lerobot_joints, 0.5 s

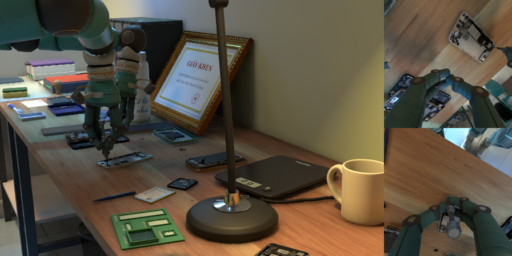R joints 116 57 -91 102 95 -75 -51, 508 -121 66, 1 -1 -100, -49 87 -1, 4, tips 0 -11 145, 12 10 146, -12 11 146. L joints 108 27 -70 47 -81 95 -95, 581 20 56, -28 -12 -95, -70 -65 29, 0, tips 0 4 144, 12 -4 146, -12 -5 146. Torso joints 382. Base. Camera 172 -1256 391, 43 87 -25, 90 -45 -2
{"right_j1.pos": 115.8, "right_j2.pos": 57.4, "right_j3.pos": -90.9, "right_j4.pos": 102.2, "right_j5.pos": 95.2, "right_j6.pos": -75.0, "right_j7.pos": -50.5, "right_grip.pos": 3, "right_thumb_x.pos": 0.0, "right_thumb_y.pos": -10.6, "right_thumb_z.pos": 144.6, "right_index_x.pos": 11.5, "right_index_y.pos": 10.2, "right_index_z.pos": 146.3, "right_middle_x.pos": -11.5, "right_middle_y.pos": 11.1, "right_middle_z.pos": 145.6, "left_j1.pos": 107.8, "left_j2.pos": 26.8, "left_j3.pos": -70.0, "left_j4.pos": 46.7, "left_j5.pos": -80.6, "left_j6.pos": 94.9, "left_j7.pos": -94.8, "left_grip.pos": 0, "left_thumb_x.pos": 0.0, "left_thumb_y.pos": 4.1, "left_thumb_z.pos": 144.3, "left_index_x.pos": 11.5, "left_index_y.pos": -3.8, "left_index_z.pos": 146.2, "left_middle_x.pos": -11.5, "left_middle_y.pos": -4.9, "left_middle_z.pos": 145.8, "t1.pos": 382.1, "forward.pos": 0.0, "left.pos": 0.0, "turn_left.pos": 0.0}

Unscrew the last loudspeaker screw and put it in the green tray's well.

{"right_j1.pos": 115.4, "right_j2.pos": 57.2, "right_j3.pos": -91.0, "right_j4.pos": 102.1, "right_j5.pos": 94.8, "right_j6.pos": -74.7, "right_j7.pos": -50.4, "right_grip.pos": 0, "right_thumb_x.pos": 0.0, "right_thumb_y.pos": 10.1, "right_thumb_z.pos": 133.7, "right_index_x.pos": 11.5, "right_index_y.pos": -5.6, "right_index_z.pos": 139.3, "right_middle_x.pos": -11.5, "right_middle_y.pos": -5.9, "right_middle_z.pos": 137.6, "left_j1.pos": 107.8, "left_j2.pos": 26.7, "left_j3.pos": -70.0, "left_j4.pos": 46.5, "left_j5.pos": -80.6, "left_j6.pos": 94.9, "left_j7.pos": -94.9, "left_grip.pos": 0, "left_thumb_x.pos": 0.0, "left_thumb_y.pos": 2.5, "left_thumb_z.pos": 144.4, "left_index_x.pos": 11.5, "left_index_y.pos": -1.6, "left_index_z.pos": 146.0, "left_middle_x.pos": -11.5, "left_middle_y.pos": -4.1, "left_middle_z.pos": 145.5, "t1.pos": 382.1, "forward.pos": 0.2, "left.pos": 0.0, "turn_left.pos": 0.0}
